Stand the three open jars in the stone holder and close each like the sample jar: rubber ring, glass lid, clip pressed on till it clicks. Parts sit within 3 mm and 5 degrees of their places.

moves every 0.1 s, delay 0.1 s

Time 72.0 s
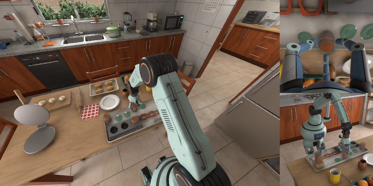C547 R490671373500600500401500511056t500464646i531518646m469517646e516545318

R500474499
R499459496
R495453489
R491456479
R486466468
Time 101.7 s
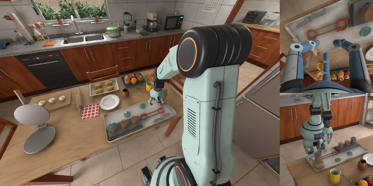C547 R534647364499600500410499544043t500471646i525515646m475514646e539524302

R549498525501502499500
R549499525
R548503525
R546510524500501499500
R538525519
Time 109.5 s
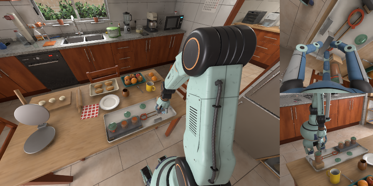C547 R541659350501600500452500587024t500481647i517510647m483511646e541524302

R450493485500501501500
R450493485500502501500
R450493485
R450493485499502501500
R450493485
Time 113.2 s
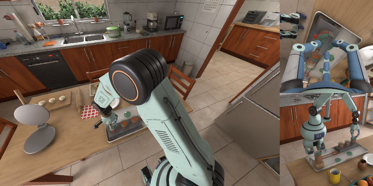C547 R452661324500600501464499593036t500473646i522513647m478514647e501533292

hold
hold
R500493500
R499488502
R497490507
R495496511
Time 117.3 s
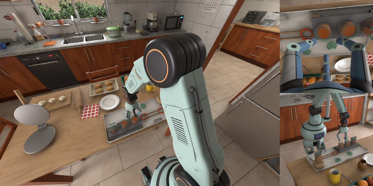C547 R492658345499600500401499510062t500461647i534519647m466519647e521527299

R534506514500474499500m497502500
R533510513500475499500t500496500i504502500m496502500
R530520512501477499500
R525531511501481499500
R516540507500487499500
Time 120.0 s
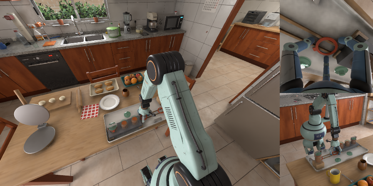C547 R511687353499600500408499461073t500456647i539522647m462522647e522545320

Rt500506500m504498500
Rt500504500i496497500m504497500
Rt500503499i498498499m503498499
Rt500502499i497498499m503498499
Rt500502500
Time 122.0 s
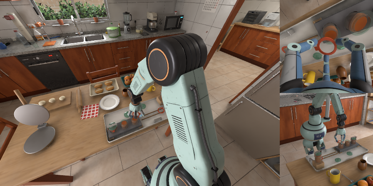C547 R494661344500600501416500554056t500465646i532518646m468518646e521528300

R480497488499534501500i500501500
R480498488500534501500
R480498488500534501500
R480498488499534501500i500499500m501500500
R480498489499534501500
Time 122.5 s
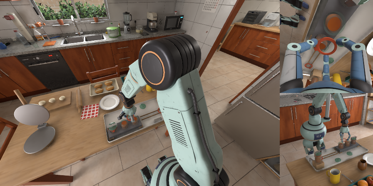C547 R482660336500600500471500596057t500465646i532519646m468518646e516527297

R480499489500535500500i499499500
R481502489500533500500
R483506489499530501500
R488511492499521501500
R493514496500512501500
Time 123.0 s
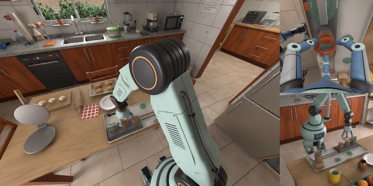C547 R473662331501600500526500596057t500465646i532518646m468518646e511529296

R497509498
R500503499500501500500
hold
Rt500499500
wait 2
Rt500501500
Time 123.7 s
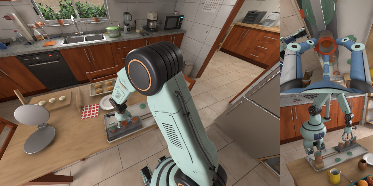C547 R472664331500600500531500595058t500464647i532518646m468518646e509531297

Rt500502500m502499500
Ri498499500
hold
R499501500i499500500m501500500
R499503500500501500500
R499506499t500500499
R499507499
R500507500t500499500
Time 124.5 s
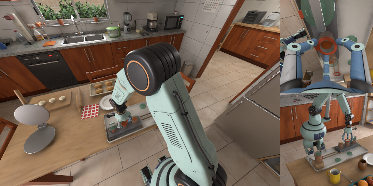C547 R472666330500600500531500595057t500465646i531518646m468519647e508531297

R500504500t500500501m500499500
Rt500499501i501501500m499501500
R500501500t500498500i503502500m497502500
Rt500495500i505502500m495503500
Rt500494500i506503500m494503500
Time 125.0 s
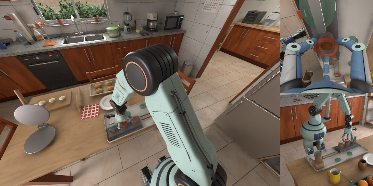C547 R472668330500600500531500595063t500462647i534520646m466520647e508532298

Ri503501500m497502500
hold
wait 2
R500493501
R500486505500499500500t500504500i496498500m504497500
R501486518500494500500t500502500i498499500m502498500
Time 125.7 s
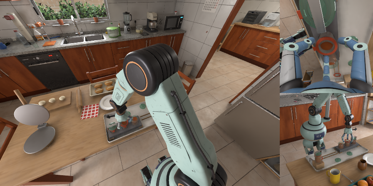C547 R472666331500600500531500595070t500457647i537521646m463522647e509531297

R503491532500489500500t500505500i496498500m504498500
R504496542500487500500t500506500i496498500m505498500
R503501544500486500500i491495500m509495500
R503510543501486500500t500506500i496497500m504497500
R503520539501488500500t500505500i496497500m504497500
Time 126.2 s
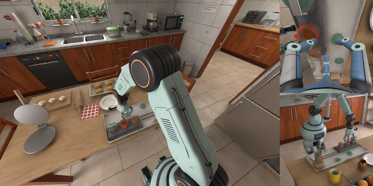C547 R473663350500600499510501600053t500465647i529517647m471517647e510537306

R502530529501491499500t500503499m503498499
R501537519501494500500t500502499i497499499
R500532509501497500500t500502499
R501522503t500502500
R501511500
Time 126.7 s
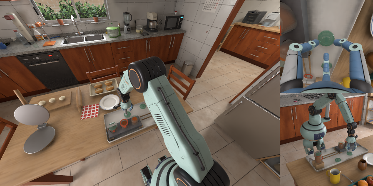C547 R474678361501600500498500600044t500470646i526515646m474515646e507549315

hold
Rt500499501i501500501m499501501
Ri500500501m500500501
hold
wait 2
R499504498
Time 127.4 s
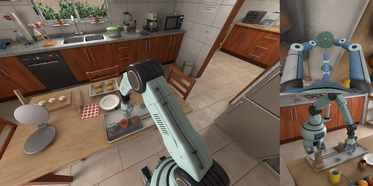C547 R474680361501600500498500600044t500470647i526515647m474515647e506550316

R498508497
R498510498
R499509499
hold
hold
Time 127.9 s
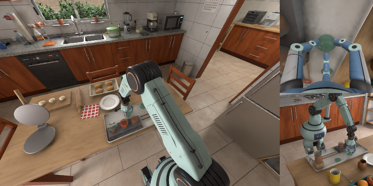C547 R474685360501600500498500600044t500470647i526515647m474515647e505552317

R500500500
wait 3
Rt500513500i490494500m511494500
hold
Rt500503499i495497499m505497499
Rt500503498i495497498m505497498
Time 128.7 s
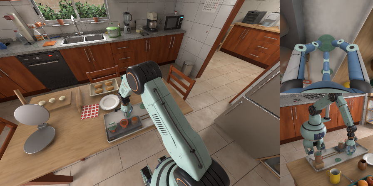C547 R474685360501600500498500600027t500480648i520511647m481511647e505553317

Rt500507496i491495495m509495495
Rt500510496i488493494m512493494
R500495500
R500487500
R500474499
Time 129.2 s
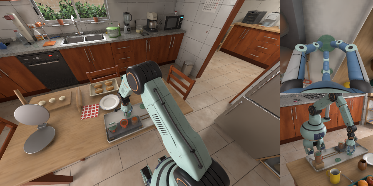C547 R474683360501600500498500600025t500480646i518510646m482510646e505551316

R500460497500499500500i489494495
R500454490499497500500
R499456480499495500500
R498464469500492500500
R498474460500490500500
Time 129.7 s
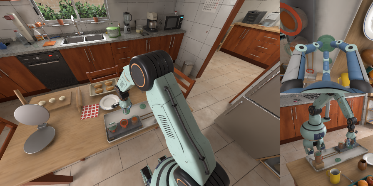C547 R473662354500600501492499600025t500480646i518511646m482510646e511535304

R498485455499489499500
R498494454499489499500
R498502462499490500500
R499509476499494500500
R500511489499497500500
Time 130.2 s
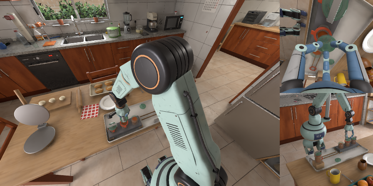C547 R472657333500600501473500596025t500480646i518511646m482510646e512528294

R500506496
Rm512495494
hold
hold
hold
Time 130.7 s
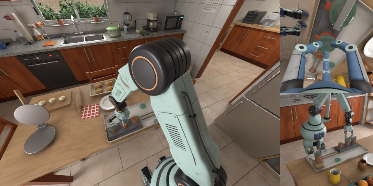C547 R472660330500600500471500596025t500480646i519510646m482510646e511528295

hold
hold
R499503500
R498506500
R499507500
R500506500t500506497i491496496m508496496
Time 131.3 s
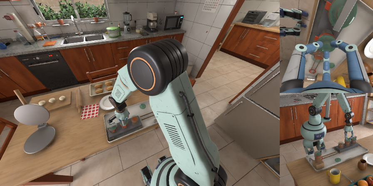C547 R472662330500600500471500596025t500480646i519510646m483510646e510529295

R500504499t500502499i497499499m503498499
Rt500499500i501500500m499500500
R500500500t500497500i503501500m498502500
Rt500495500i504502500m496503500
Rt500493500i506504500m494504500
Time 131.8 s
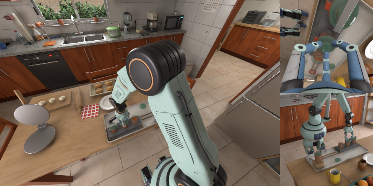C547 R472663330500600500471500596031t500477646i521512646m480512646e510530296

Ri504503500
Rm497501500
hold
hold
R503491500i500500501
R508484502
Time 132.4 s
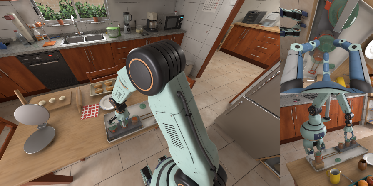C547 R472663330500600500471500596042t500471646i525515646m475514646e510530296

R525486506501499500500
R542493510501498500500
R551501512500498500500
R553507512500498499500
R553509512500498499500
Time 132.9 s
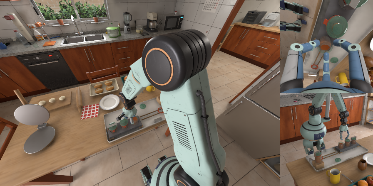C547 R488658334499600500469499595042t500471646i525515647m475514646e520524294

R553509512500498499500
R554510513500497499500
R553510512
R553511512501498499500
R553513512501498499500
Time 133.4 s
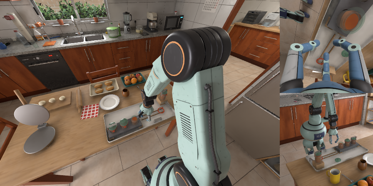C547 R520664341499600500465500594042t500471646i525515647m475514646e533525301

R546519511500498499500
R538524509500498499500
R524524506
R512521503
R504513500
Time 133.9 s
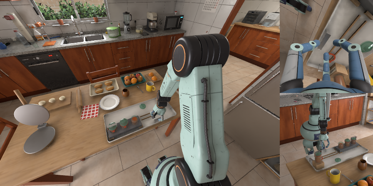C547 R539674345499600500462500593042t500471646i525515647m475514646e539532312

hold
hold
hold
hold
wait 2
R500505501
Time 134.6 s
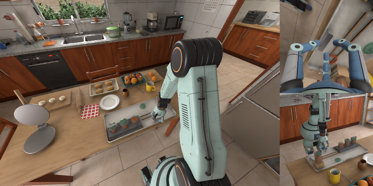C547 R540676345500600500462500593042t500471646i525515647m475514646e539533313

R500509501
R500510500
R500509499
R500505500
R500502500
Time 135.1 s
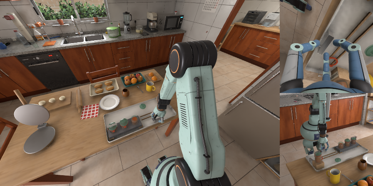C547 R540681345500600500462500593042t500471646i525515647m475514646e539536317

hold
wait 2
Rt500504501i495497500m504498501
R501499500
Rt500504500m504498500
Ri497498499
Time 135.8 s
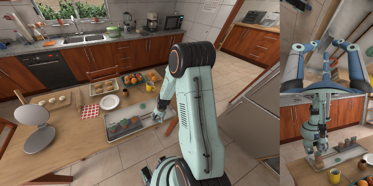C547 R540681345500600500462500593034t500475647i521512647m478513647e539536316

Rt500505500i495497500m505497500
Rt500505500
Rt500505500m505498500
Rt500501499i498499499m502499499
R500499500
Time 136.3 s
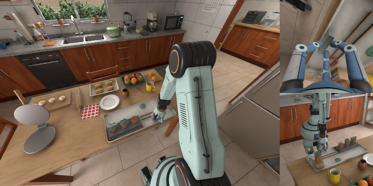C547 R540681345500600500462500593024t500480647i517510647m483510647e539536316

R499491500
R498481500t500501500
R492467499i500499500m500499500
R485459497i499499500
R473459494
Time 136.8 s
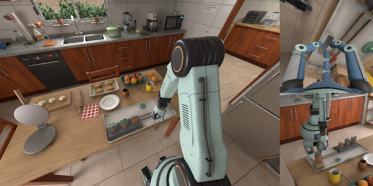C547 R538673345500600500462500593023t500479647i516510646m483510646e539530310

R463467492
R454476491499499500500m501500499
R450483490
R448487490
R448488489
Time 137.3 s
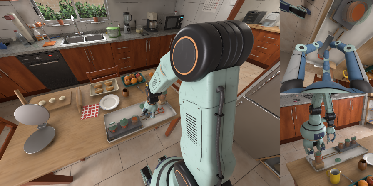C547 R515655341501600500461500592023t500479647i516509647m484510646e531521294

R448489489m500499500
R448489489
R448489489500499501500
R448491489
R451499490
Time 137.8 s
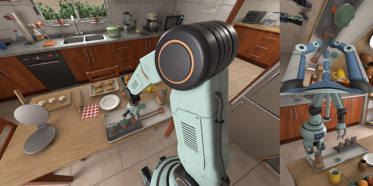C547 R488649335501600501461500592023t500479647i516509647m483510646e522521289

R457507492
R471514494
R487517497
R496512499
Ri499499499
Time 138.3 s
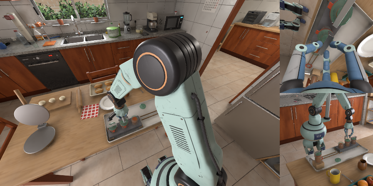C547 R472654332501600501461500592023t500479647i516509647m483510646e514526292

hold
R501500500499500501500
hold
hold
hold
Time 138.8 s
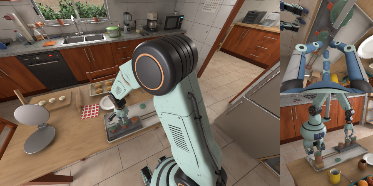C547 R472655332500600500461500592023t500479647i515509646m483510646e513526293

R499504500
R499508501500501500500
R500510501
R500509500501501500500
R500509500
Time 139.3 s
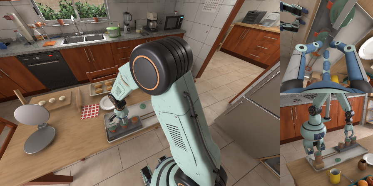C547 R472658332500600500462500592023t500479647i515509646m483510646e512528294

R500509500500500500500
R500506500
Rt500499500i501501500m499501500
Rt500496500i503502500m497502500
Rt500494500i505503500m495503500
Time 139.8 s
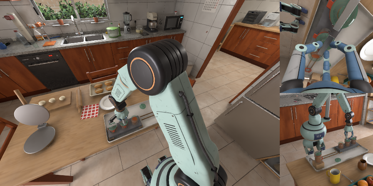C547 R472661332500600500462500592024t500479646i516510646m483510646e511529296

Ri504502500m496502500
Rm498501500
Ri503501500m499500500
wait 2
R499493501m499501500
R498487504
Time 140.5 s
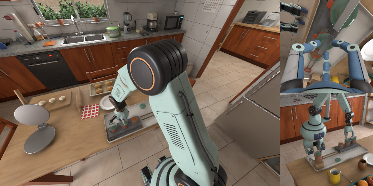C547 R472661332500600500462500592035t500474646i522513646m479512646e511529295

R496490509
R495498512
R496505510
R498508505
R499509501
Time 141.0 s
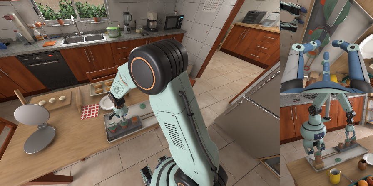C547 R470659336500600500462500592036t500474646i522513646m478513646e510530297

R500509500
R500513500t500500501m500500501
R500515501
R499514502t500498503
Rt500496504
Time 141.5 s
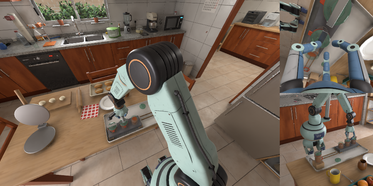C547 R469660336501600499462501592034t500477644i522513646m477513647e509531299

hold
R499512503t500495505
R499507502t500494505
R499500502
R499495502t500494504
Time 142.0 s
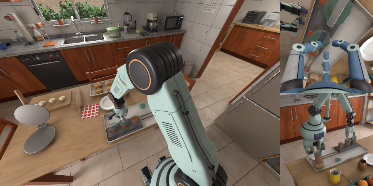C547 R470659336501600498462502592035t500476646i522513646m478513647e510531298

R500490501t500495503
R500491500t500499500
Rt500503498
Rt500503497
R500500500t500502498
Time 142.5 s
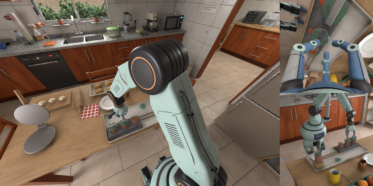C547 R470656337500600500462500592037t500472649i522513646m478513647e511529296

R501498500
R504492501500498500500
R509487503500495500500t500498500i503501501m498501500
R521492508500489500500
R533500514500482500500t500496500i504502500m496502500
